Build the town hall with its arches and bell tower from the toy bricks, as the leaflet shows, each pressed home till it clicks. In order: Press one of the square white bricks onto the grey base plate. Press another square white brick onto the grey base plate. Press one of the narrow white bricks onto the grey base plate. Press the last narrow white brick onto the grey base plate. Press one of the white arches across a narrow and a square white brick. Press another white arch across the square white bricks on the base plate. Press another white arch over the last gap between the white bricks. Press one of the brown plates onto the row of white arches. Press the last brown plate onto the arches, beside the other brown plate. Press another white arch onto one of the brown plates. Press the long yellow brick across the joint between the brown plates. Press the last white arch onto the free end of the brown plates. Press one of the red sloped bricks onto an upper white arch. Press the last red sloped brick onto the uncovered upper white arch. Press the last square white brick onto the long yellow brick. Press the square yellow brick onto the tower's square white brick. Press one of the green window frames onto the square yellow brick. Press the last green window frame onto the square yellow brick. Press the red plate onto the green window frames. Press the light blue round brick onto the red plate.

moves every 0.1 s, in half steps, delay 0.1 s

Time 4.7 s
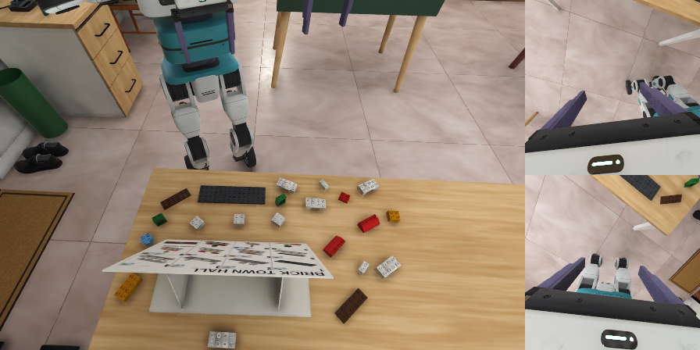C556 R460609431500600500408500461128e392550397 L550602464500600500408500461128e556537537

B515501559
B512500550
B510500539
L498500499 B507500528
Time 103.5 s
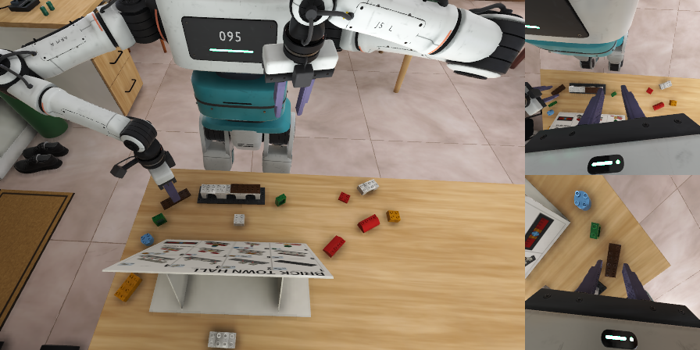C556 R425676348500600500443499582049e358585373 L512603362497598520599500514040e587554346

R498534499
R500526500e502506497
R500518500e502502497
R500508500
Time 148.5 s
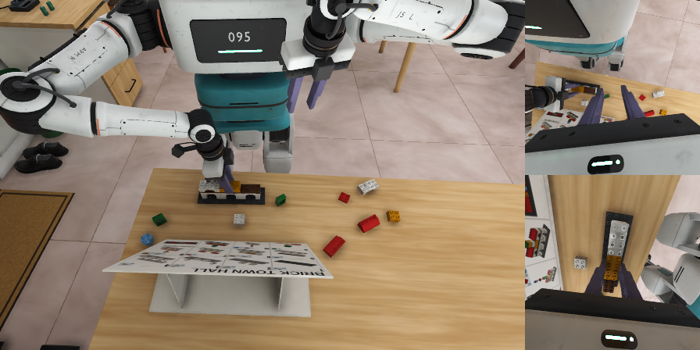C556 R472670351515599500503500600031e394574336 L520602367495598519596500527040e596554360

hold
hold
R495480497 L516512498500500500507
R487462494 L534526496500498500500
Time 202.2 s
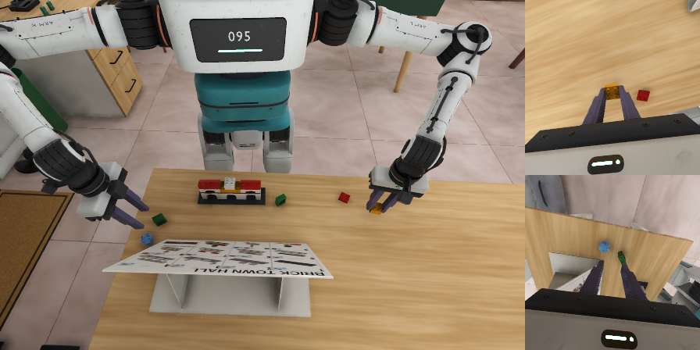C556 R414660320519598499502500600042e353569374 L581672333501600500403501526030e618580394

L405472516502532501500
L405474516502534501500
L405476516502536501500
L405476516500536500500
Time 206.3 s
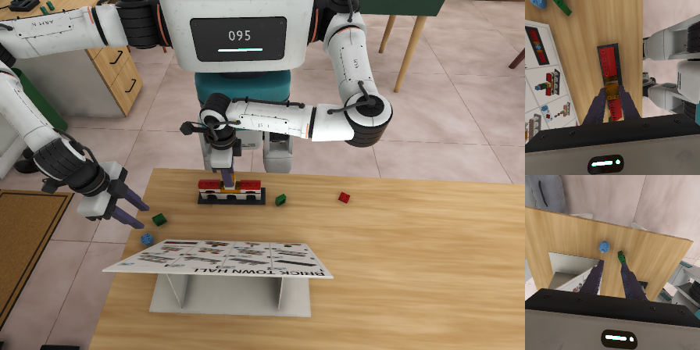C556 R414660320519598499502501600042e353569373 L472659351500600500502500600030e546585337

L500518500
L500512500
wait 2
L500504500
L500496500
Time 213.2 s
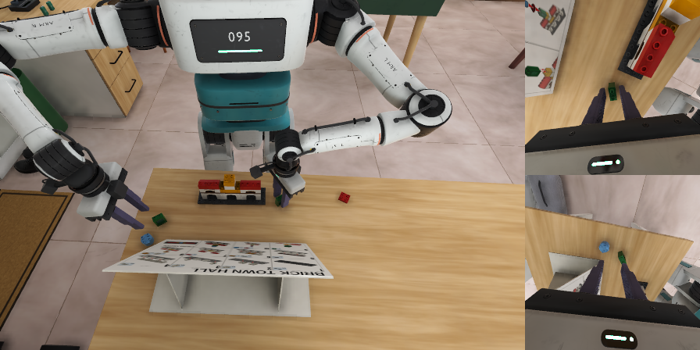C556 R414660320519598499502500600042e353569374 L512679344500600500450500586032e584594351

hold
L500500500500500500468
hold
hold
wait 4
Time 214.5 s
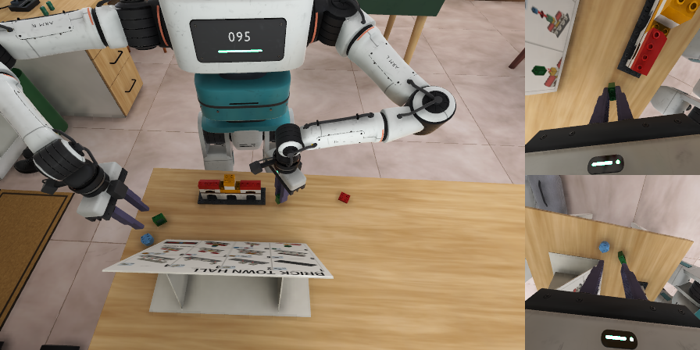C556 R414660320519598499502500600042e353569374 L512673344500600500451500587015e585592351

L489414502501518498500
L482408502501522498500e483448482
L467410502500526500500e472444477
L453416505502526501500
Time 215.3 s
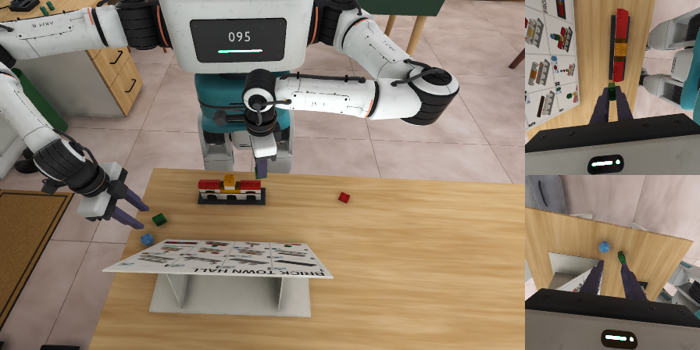C556 R414660320519598499502500600042e353569374 L493641346501600500485500599015e570574341

L411516510499522502500
L424522509499518502500
L445526506499512502500
L466528504501506503500
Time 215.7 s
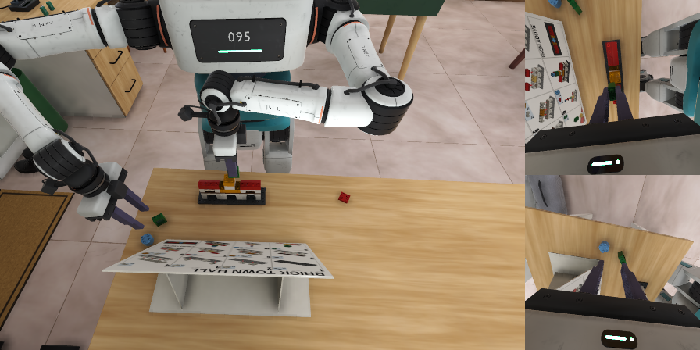C556 R414660320519598499502500600042e353569374 L475645348501600500501500600015e550576336

L484524502
L496516499
L500510500
L500506500
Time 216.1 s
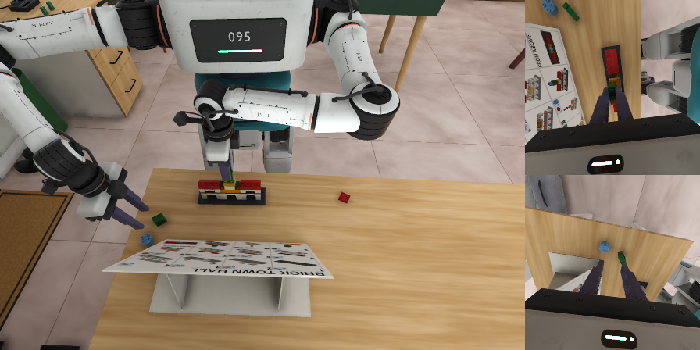C556 R414660320519598499502500600042e353569374 L472650349500600500502500600015e546579336

L500504500
hold
hold
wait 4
L503502499
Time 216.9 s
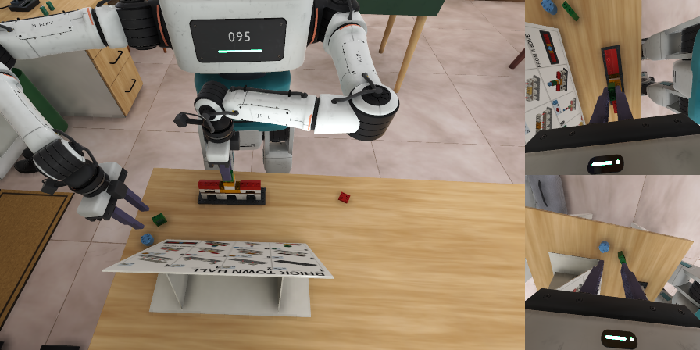C556 R414660320519598499502500600042e353569374 L472650349500600500502500600015e546579336

hold
L502504501
L500506500
L500508500
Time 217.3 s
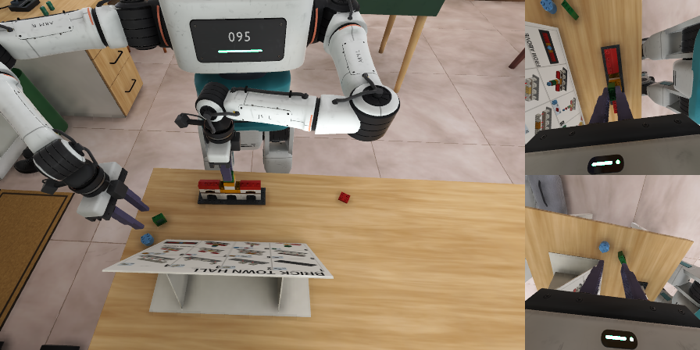C556 R414660320519598499502500600042e353569374 L472651349500600500502500600015e546580336

L500510500
L500514500e500498500
L500516500
L500518500
hold
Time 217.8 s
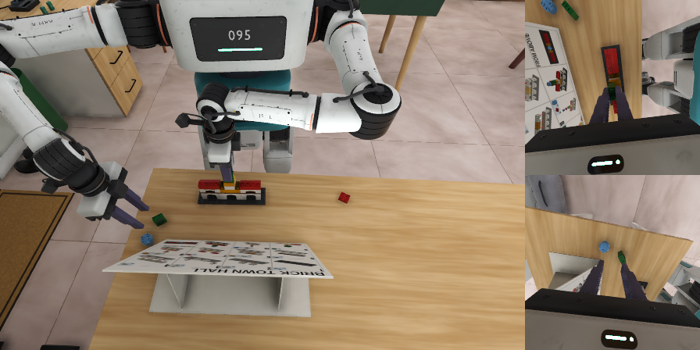C556 R414660320519598499502500600042e353569373 L472651349499600500502500600015e546579336

L500514500
L500510500
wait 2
L500502500
L500496500
L499494502
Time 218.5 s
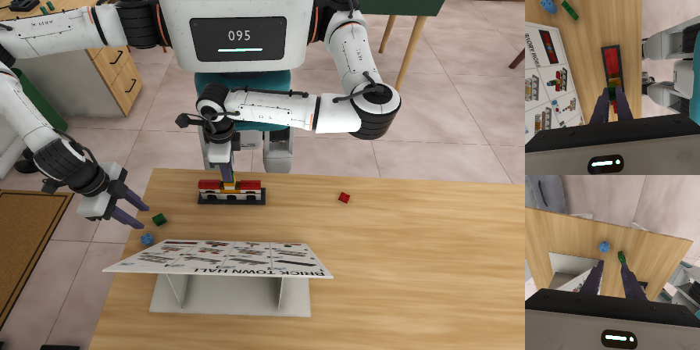C556 R414660320519598499502500600042e353569373 L472651349500600500502500600015e546579336

L497494501
hold
L500502500
hold
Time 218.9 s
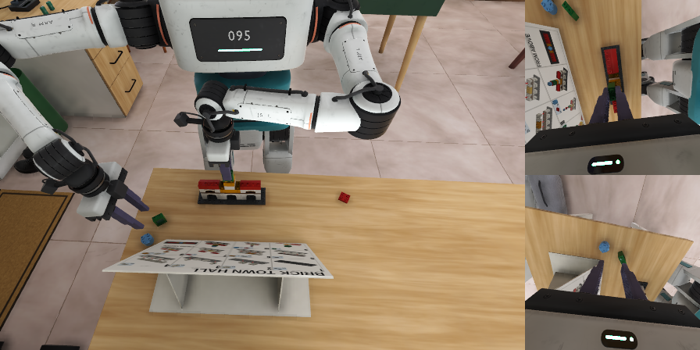C556 R414660320519598499502500600042e353569373 L472650349500600500502500600015e546578336

hold
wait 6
L499502497
L499506497
L500508500
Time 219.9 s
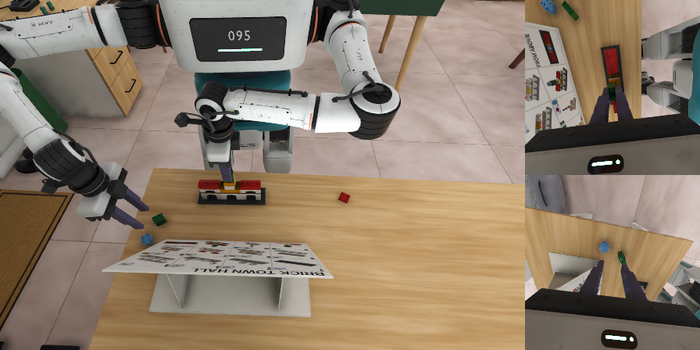C556 R414660320519598499502500600042e353569373 L472650349500600500502500600015e546578336

L499508502
L500508500
L500512500
L500514500
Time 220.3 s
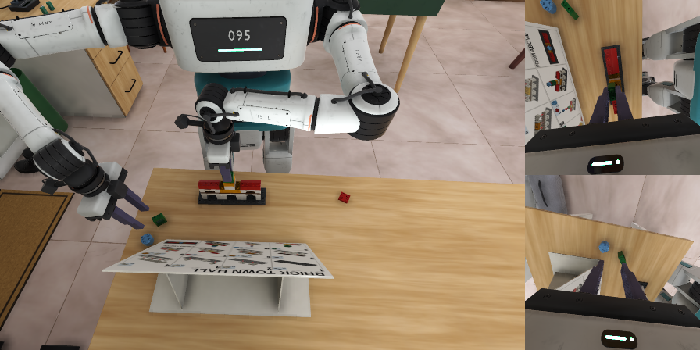C556 R414660320519598499502500600042e353569373 L472652349500600500502500600015e546579336

hold
hold
L500506500
L500502500
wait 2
L500502500500500500517
hold
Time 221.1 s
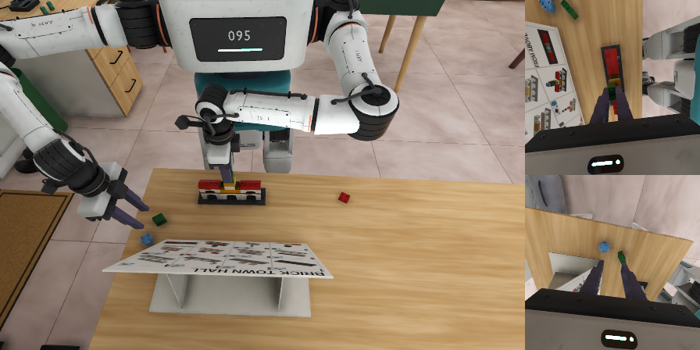C556 R414660320519598499502500600042e353569373 L472652349500600500502500600015e546579336

hold
hold
hold
hold
R508510513500500500507 L504480501500500500516
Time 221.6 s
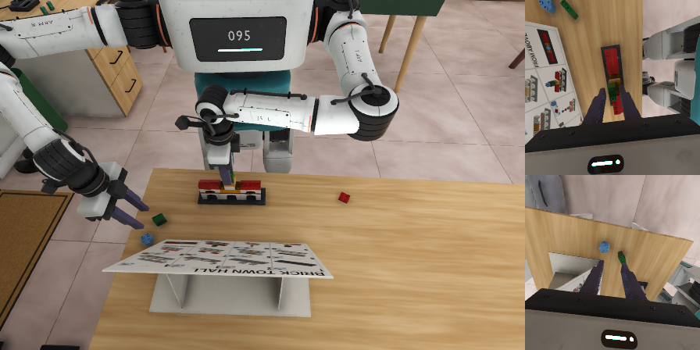C556 R414660320519598499502500600042e353569373 L472652349500600500502500600032e546579336

R512518525500504500500 L512462501
R510516521501518503500 L533456501500492500500
R505512513501534506500 L558462500500484500500
R503510509502544508500 L580476499500476500500
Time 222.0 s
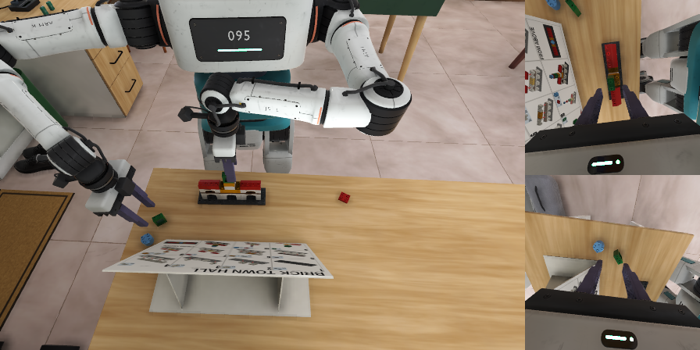C556 R416663324518598498512500599049e353570374 L477645349500600500498500600048e550576336

R503510509502550511500 L595494499501472498500
R502512511505552511500 L599506499501470498500
R501512510506552509500 L598516501501468498500
R502512508506552509500e514496476 L598524501501466498500e597502546
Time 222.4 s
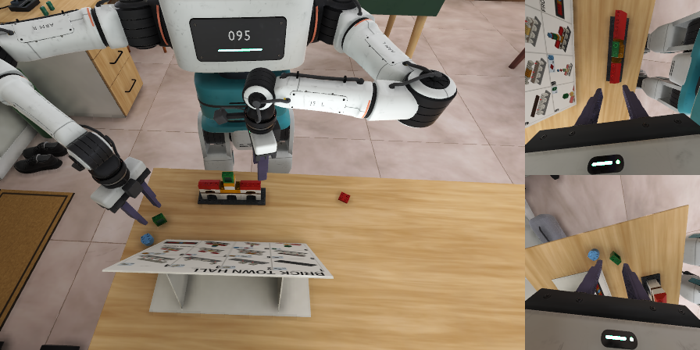C556 R416666326509599495548500588049e354570372 L498644349499600500476500597048e570575341

R502512508506552509500e516494472 L597528500500466500500e597508556
R502512508507548507500e514498476 L595530499500466500500e590512563
R502514508506542506500 L597532500501464498500
R498516506504532505500 L594532500501464498500
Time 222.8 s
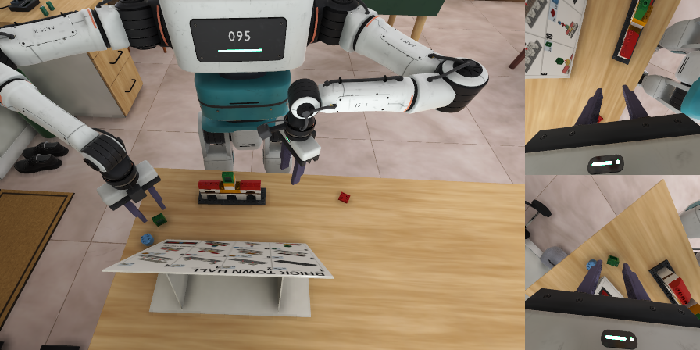C556 R417668328502600498577500564049e357570367 L519650349499600500451500587048e592577353

R499516504503520502500 L594534500499466497500
R501510503 L595534499499466497500
R502504501500502500500 L595534499500466500500
L594536500500468500500
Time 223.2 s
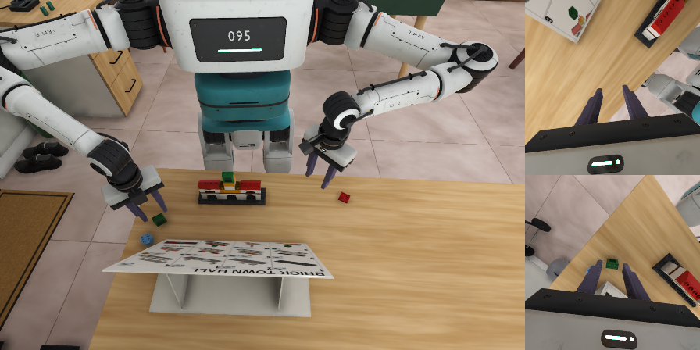C556 R416671329500600500585500553049e359571364 L540657348500600500430500571048e608580372

L591538501501470498500
L583538498499474497500
L572536497498478499500
L553534500500486500500
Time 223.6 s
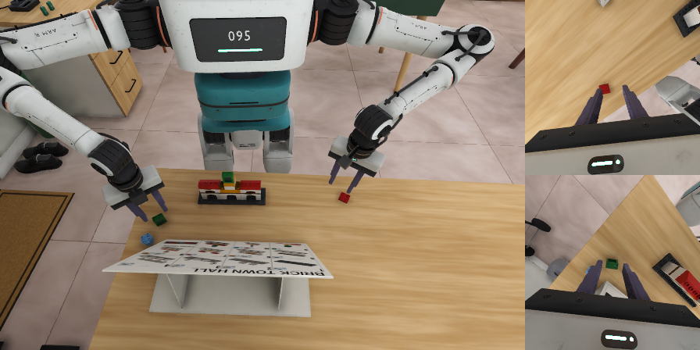C556 R417671329500600500585500553049e359571364 L559666348500600500416500554048e617580391

L536530500500492500500
L519518501
hold
hold
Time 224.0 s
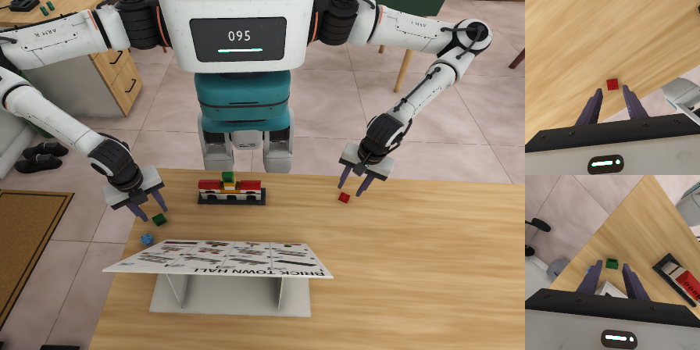C556 R417671329500600500585500553049e359571364 L566671348499600500413499549048e619580397

hold
hold
R500510500
R500522500
R498530499
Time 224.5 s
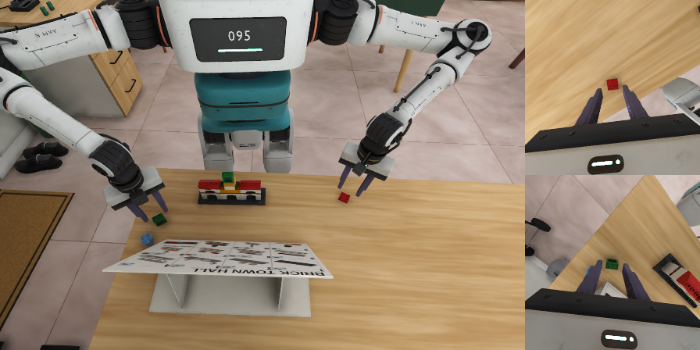C556 R417673329500600500585500553049e359571364 L566671348500600500413500550048e619580397

R498530499
R499526502e503516495
R500518500e499518502 Le499494494
Re498512503
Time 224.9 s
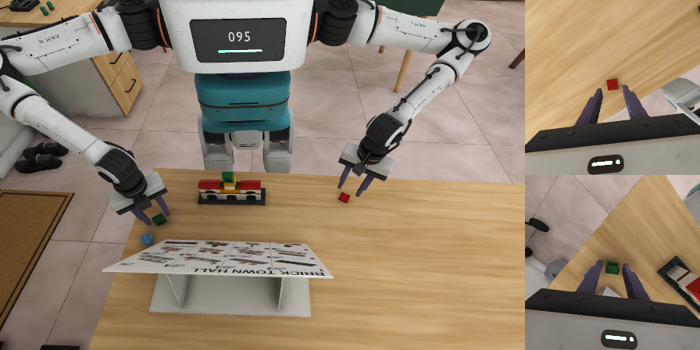C556 R416679329500600500585500553049e360574362 L566671348500600500413500550048e619580397

hold
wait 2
R500500500500500500460
R500500500500500500460
R500500500500500500460
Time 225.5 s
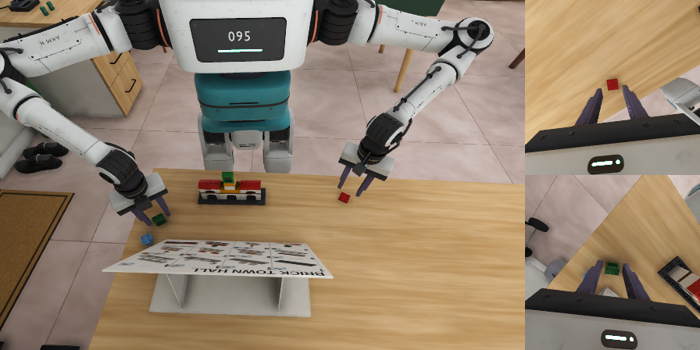C556 R416679329500600500585500553049e360576363 L566671348500600500413500550048e619579396

hold
R500500500500500500469
hold
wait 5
R502480501
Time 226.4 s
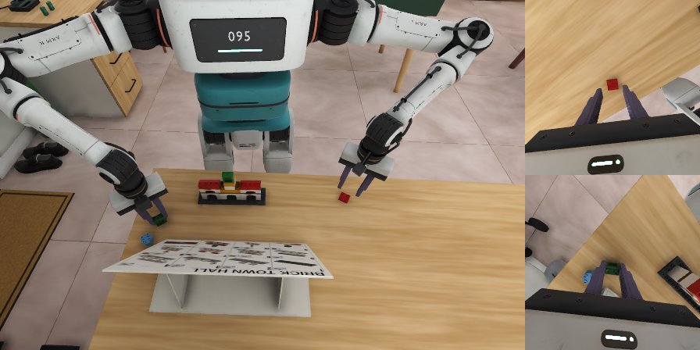C556 R416679329500600500585500553031e360576363 L566671348500600500413500550048e619579396

R506460502500502500500
R514442507500506500500
R525432512502512501500
R542426521502518501500
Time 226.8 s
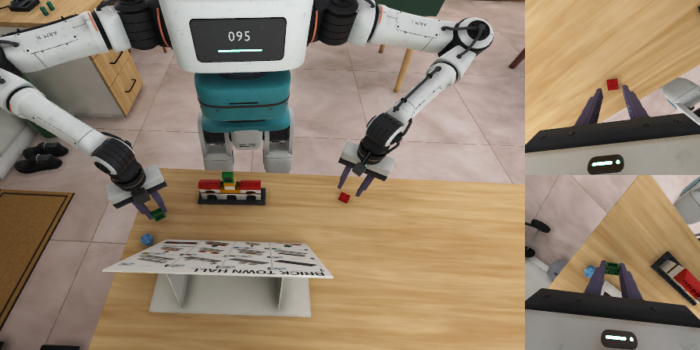C556 R419669330500600499586500550031e359573364 L566671348500600500413500550048e619579396

R555426525501520498500
R565430529501522498500e525468471
R570436532502524501500e535464459
R573442535502524501500e546466454
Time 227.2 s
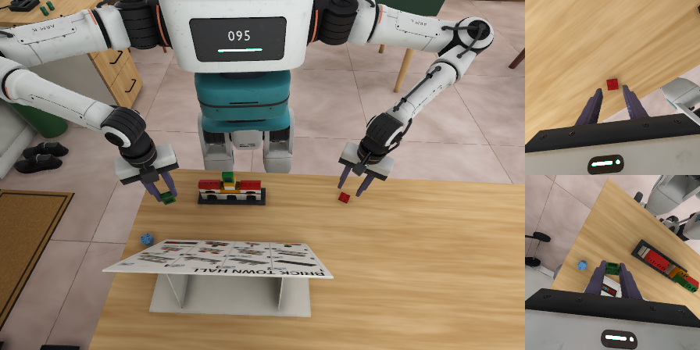C556 R431653336500600499593500536031e362567361 L566671348500600500413500550048e619579396

R576448537500524500500e551466452
R579452536501524498500
R581456537501524498500
R584460537501524498500
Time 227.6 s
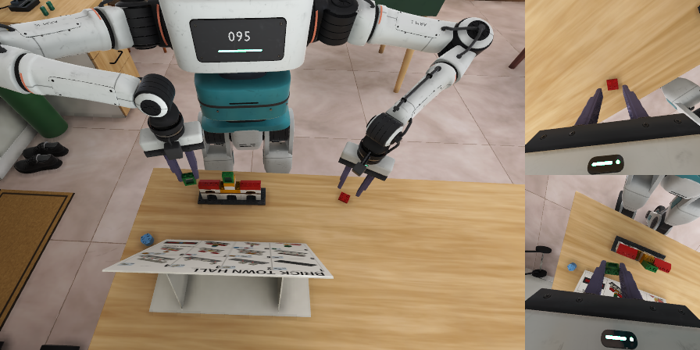C556 R449642344500600500598500518031e373559350 L566671348500600500413500550048e619579397

R585466538501524498500
R579478536500520500500
R570492532500516500500e581478470
R549512523501512498500
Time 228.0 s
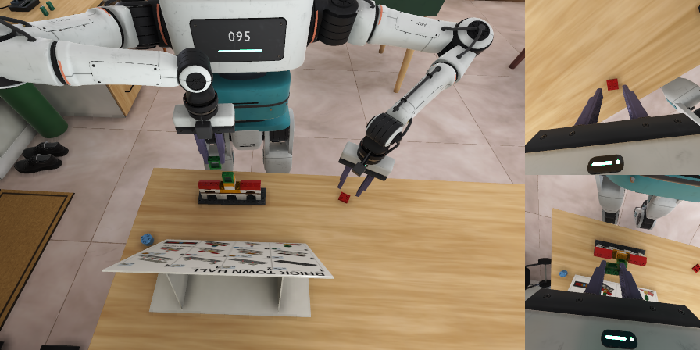C556 R467635352499600499600501502031e392553340 L566671348500600500413500550048e619579396

R527528513501506498500
R511522505
hold
hold
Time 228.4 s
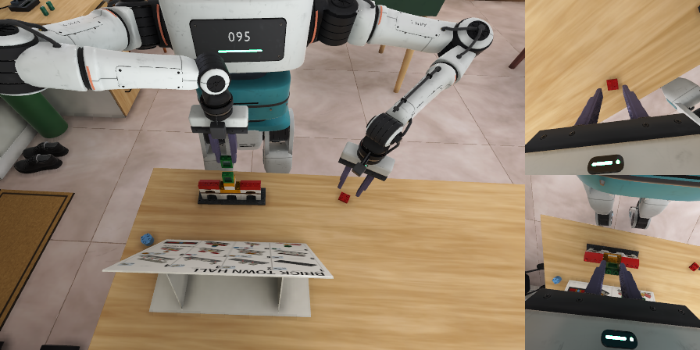C556 R472639355500600500600500498031e402553336 L566671348500600500413500550048e619579397

hold
hold
R499532497
R499558497
R500548500
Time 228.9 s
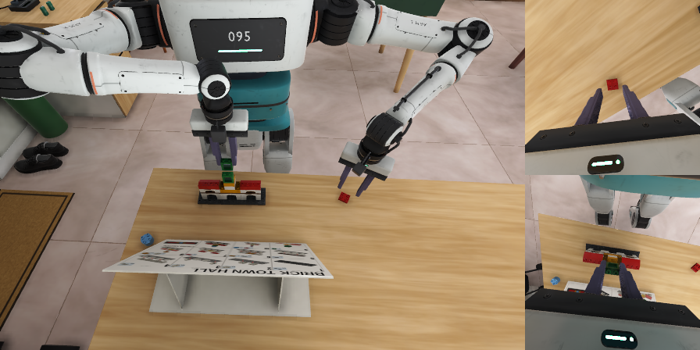C556 R472644354499600500600501498031e402555336 L566671349500600500413500550048e619579397

R500526500
R501516498 L500500500
R502512497
R499506497
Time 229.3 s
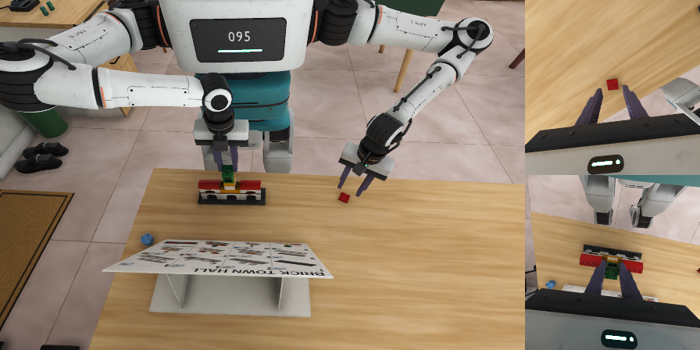C556 R472650354500600500600500498031e403560334 L566671348500600500413500550048e619579397

hold
hold
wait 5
R502502501
R502504501
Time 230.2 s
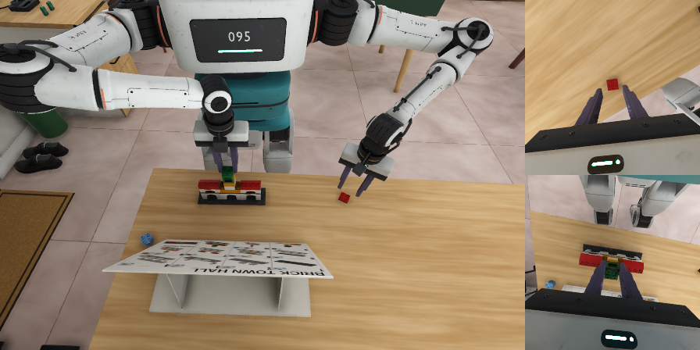C556 R472650354500600500600500498031e403560334 L566671348500600500413500550048e619579396

R500506500
R500508500
R500510500
R500512500
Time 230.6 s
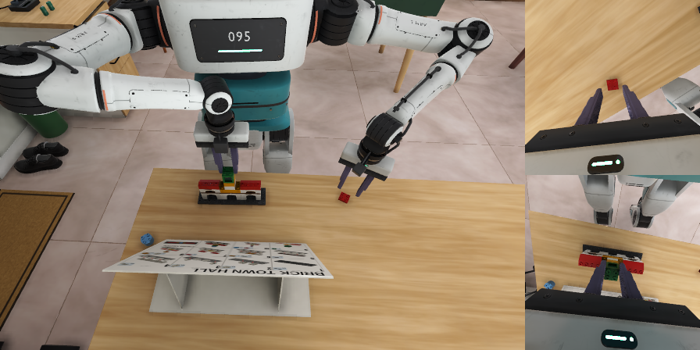C556 R472651354500600500600500498031e404561334 L566671348500600500413500550048e619579396

R500510500
R500510500
hold
R500506500
R500502500
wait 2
R500502500500500500510
hold
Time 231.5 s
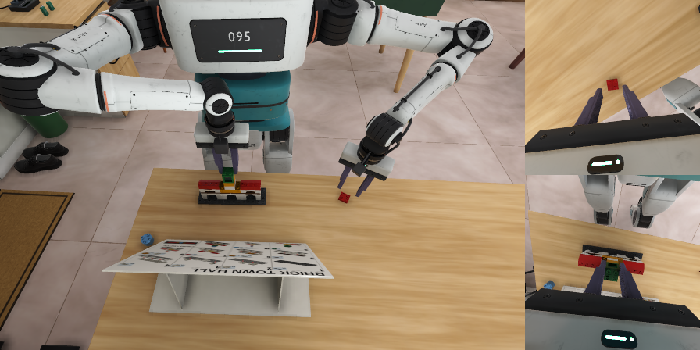C556 R472652354500600500600500498031e404561334 L566671348500600500413500550048e619579396

hold
hold
hold
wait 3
R498480499
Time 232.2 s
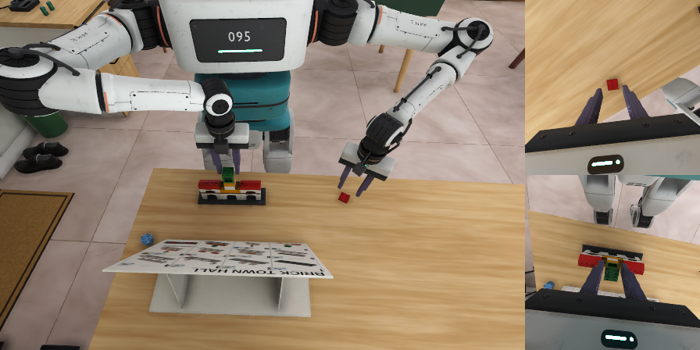C556 R472652354500600500600500498041e404561334 L566671348500600500413500550048e619579397

R495458497
R487444491498496499500e473462515
R473438482498490499500e457460524
R450450467497486501500
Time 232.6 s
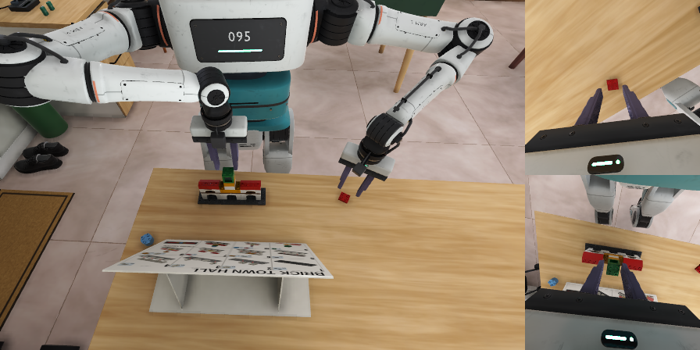C556 R471644353500600499600500499041e400556336 L566671348500600500413500550048e619579396

R430472453496482499500
R422498448496480499500
R420520446494480501500
R422534448494480501500
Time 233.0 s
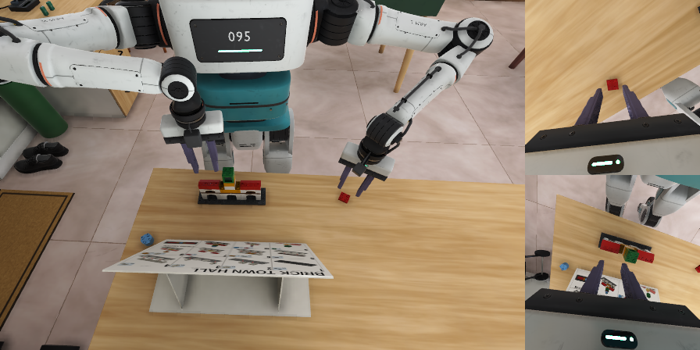C556 R457638344501600496599499512041e383555344 L566671348500600500413500550048e619579397

R425540447493480500500
R426544448493478500500e442530547
R427548451494478498500e450528549
R430548450494480498500e457526546
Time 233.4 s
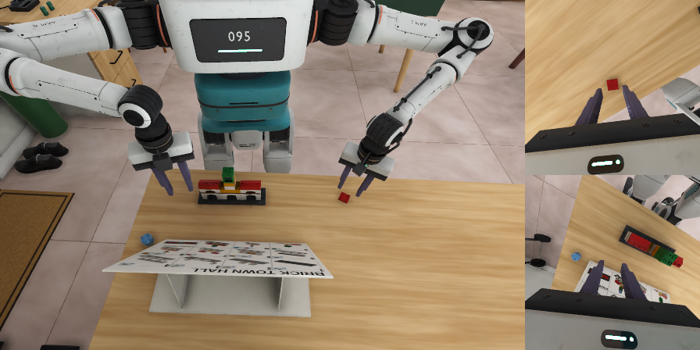C556 R440646332503600492596500528041e367562355 L566671348500600500413500550048e619579397

R430550450494480498500
R430552453494480498500
R432552454494480498500
R439550459496484499500
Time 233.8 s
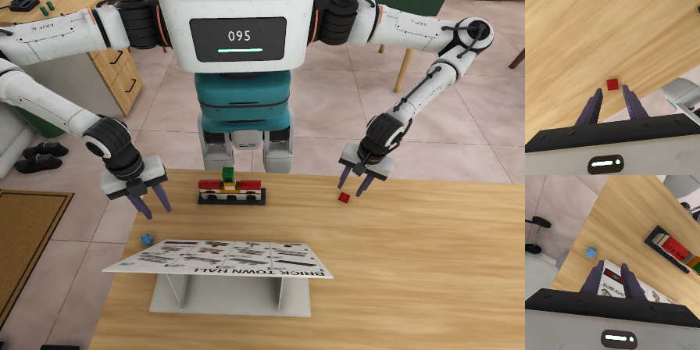C556 R424657321506599489591499542041e358568365 L566671348500600500413500550048e619579396

R447548464496486499500
R461542472496490499500
R475534480
R488518492
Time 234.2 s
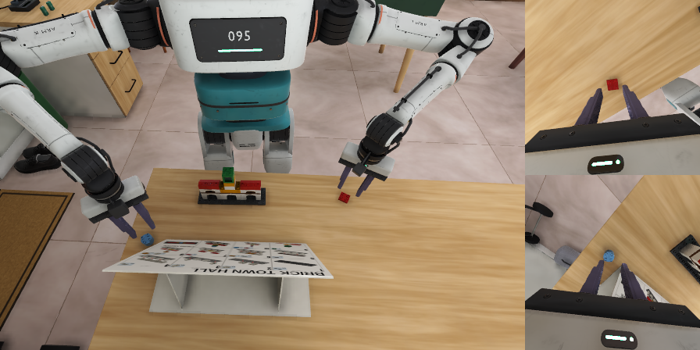C556 R412668313508599487586500552041e356573369 L566671348500600500413500550048e619579396

R497504498
hold
hold
L500512500
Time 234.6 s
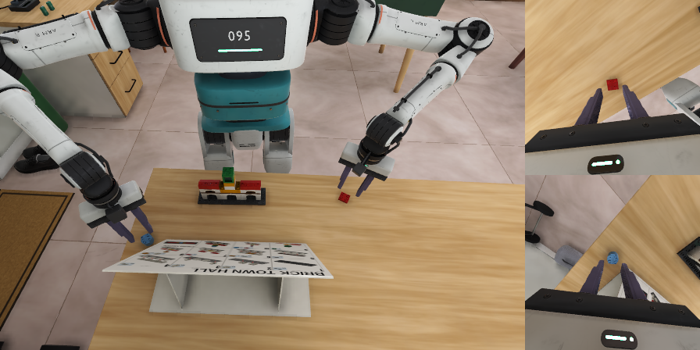C556 R411670312508599487586500552041e356573369 L566671348500600500413500550048e619579396

L500524500
L500532500
L500536500
L500538500
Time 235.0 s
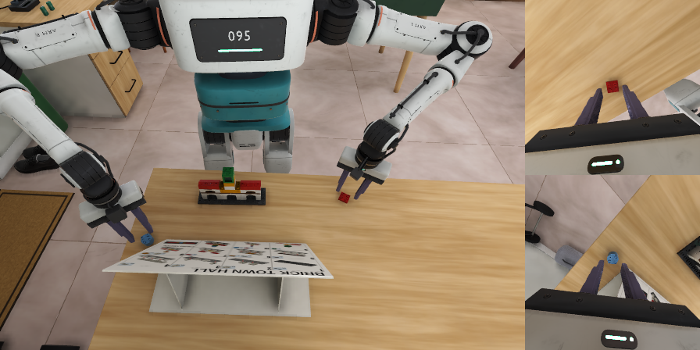C556 R411670312508599487586500552041e356573369 L566677348500600500413500549048e618580395

L500536500
L500526500
L500516500
L500508500
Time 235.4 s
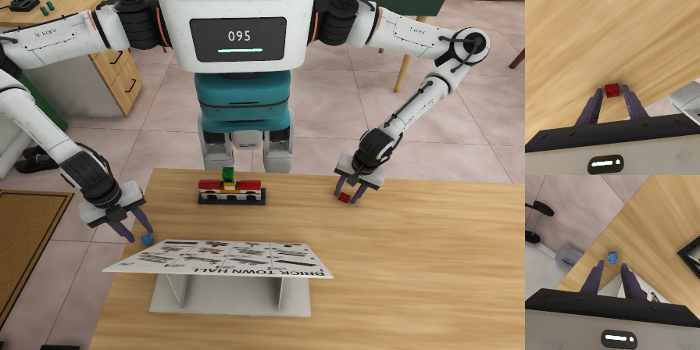C556 R411670312508599487586500552041e356573369 L566683348500600500413499550048e617583393

hold
L500500500
hold
L500500500500500500460
L500500500500500500460
L500500500500500500460
hold
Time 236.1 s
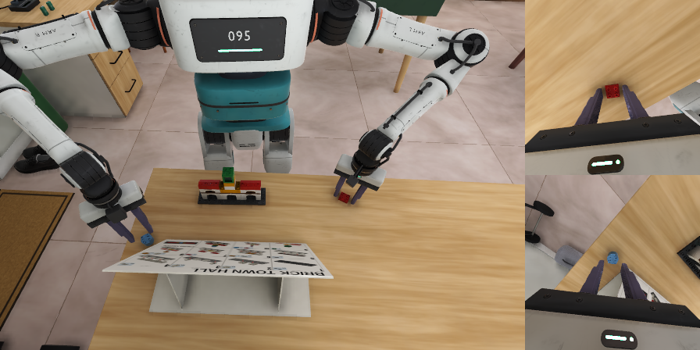C556 R411670312508599487586500552041e356573369 L566684348500600500413500550048e617583392

L500500500500500500460
hold
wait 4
L490484501
L478466500500502500500
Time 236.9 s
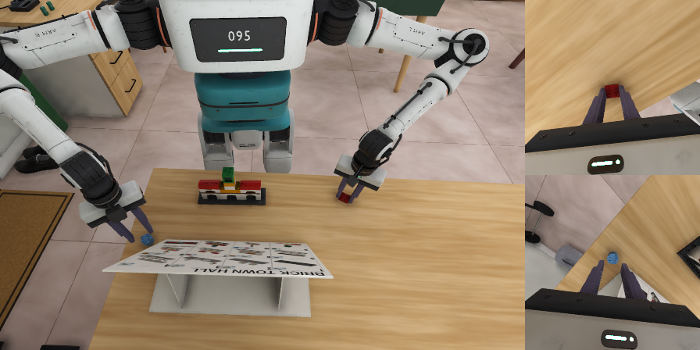C556 R411670312508599487586500552041e356573369 L566684349500600500413500549030e617583392

L460456499501508498500
L440452500501516498500
L426448503500524500500
L417448502500528500500
